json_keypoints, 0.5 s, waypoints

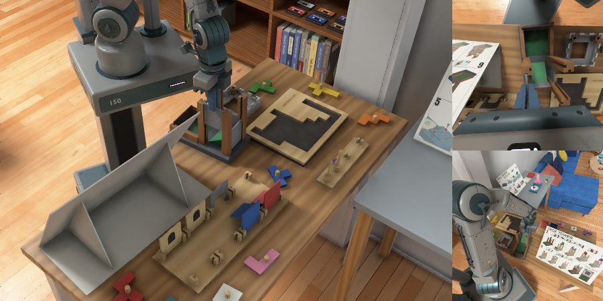R 414 141 183, 0 2 -100, -51 86 1, 4. Base. Camera 1383 -311 1079, -63 32 -71, 44 90 1
{"arm": {"points": [413.8, 138.8, 303.4, 420.2, 130.3, 183.3, 407.9, 150.9, 183.6]}, "base": [0.0, 0.0, 0.000]}

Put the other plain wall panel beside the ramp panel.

{"arm": {"points": [414.8, 137.8, 226.0, 420.2, 131.1, 105.9, 409.9, 148.3, 106.1]}}
